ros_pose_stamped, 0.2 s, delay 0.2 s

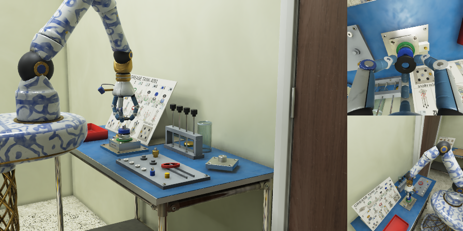R 436 149 123, -1 0 -100, 63 78 0, 43, tips 0 -28 146, 25 15 146, -26 15 146. Base. Camera -327 -1491 472, 51 84 -19, 85 -52 0
pose: {position: {x: 0.4364, y: 0.1486, z: 0.1233}, orientation: {x: -0.334, y: -0.943, z: 0.001, w: 0.005}}
gripper: {position: 0.0427}
thumb: {thumb_x: 0.0000, thumb_y: -0.0282, thumb_z: 0.1463}
index: {index_x: 0.0252, index_y: 0.0150, index_z: 0.1465}
middle: {middle_x: -0.0263, middle_y: 0.0153, middle_z: 0.1461}
base: {forward: 0.0000, left: 0.0000, turn_left: 0.000}

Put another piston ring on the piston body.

pose: {position: {x: 0.4358, y: 0.1485, z: 0.0982}, orientation: {x: -0.333, y: -0.943, z: 0.000, w: 0.004}}
gripper: {position: 0.0280}
thumb: {thumb_x: 0.0000, thumb_y: -0.0195, thumb_z: 0.1432}
index: {index_x: 0.0142, index_y: 0.0083, index_z: 0.1422}
middle: {middle_x: -0.0153, middle_y: 0.0088, middle_z: 0.1419}
base: {forward: 0.0000, left: 0.0001, turn_left: 0.000}
